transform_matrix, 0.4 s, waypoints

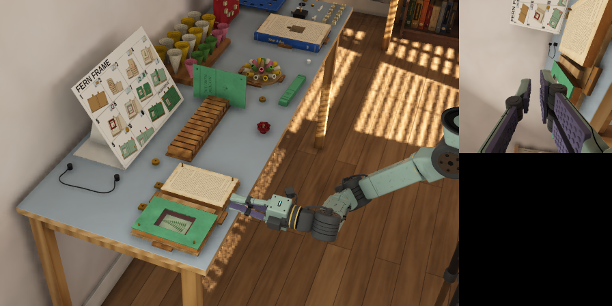R 742 313 99, 100 2 -1, 0 -21 -98, 12. Base. Camera 330 1406 1220, 29 -72 -63, -92 -38 1
matrix: 0.017 -0.004 1.000 0.742 -0.977 -0.211 0.015 0.313 0.211 -0.978 -0.008 0.099; gripper: 0.012
base: 0.000 0.000 0.000

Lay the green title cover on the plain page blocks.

matrix: 0.138 -0.063 0.988 0.764 -0.829 -0.553 0.081 0.164 0.542 -0.831 -0.129 0.107
